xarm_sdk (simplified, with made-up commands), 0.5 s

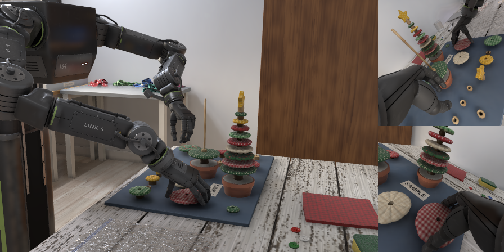R 565 -212 29, -5 33 -94, 98 18 1, 81, tips 13 -9 104, 18 88 104, 4 88 105, -10 83 102, -24 83 88. L 457 43 102, -3 -13 -99, -87 50 -3, 25, tips 13 -20 104, 20 -58 105, 5 -58 105, -8 -34 55, -18 -33 50. Base. Camera 843 -1085 409, -29 93 -22, 95 30 1
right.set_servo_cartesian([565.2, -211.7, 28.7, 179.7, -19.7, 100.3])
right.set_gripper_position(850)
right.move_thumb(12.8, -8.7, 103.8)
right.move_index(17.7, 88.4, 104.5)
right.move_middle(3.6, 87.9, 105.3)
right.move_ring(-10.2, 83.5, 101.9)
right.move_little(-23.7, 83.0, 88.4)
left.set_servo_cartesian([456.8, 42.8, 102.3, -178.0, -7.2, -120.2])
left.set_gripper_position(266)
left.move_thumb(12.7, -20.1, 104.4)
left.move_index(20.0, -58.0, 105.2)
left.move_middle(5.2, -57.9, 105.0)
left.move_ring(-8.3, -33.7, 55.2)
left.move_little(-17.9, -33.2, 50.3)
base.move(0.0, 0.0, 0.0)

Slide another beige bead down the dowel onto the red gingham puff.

right.set_servo_cartesian([565.0, -195.7, 79.2, 179.6, -19.8, 100.3])
right.set_gripper_position(722)
right.move_thumb(12.0, 3.0, 106.1)
right.move_index(16.7, 81.4, 106.5)
right.move_middle(3.6, 80.9, 105.3)
right.move_ring(-10.2, 81.5, 101.9)
right.move_little(-23.7, 82.0, 89.4)
left.set_servo_cartesian([457.7, 43.3, 64.2, -178.0, -7.2, -120.2])
left.set_gripper_position(267)
left.move_thumb(12.0, -20.8, 104.4)
left.move_index(20.0, -57.5, 104.9)
left.move_middle(5.2, -57.5, 104.8)
left.move_ring(-8.4, -33.7, 55.1)
left.move_little(-17.8, -33.2, 50.5)
base.move(-0.1, 0.1, 0.0)
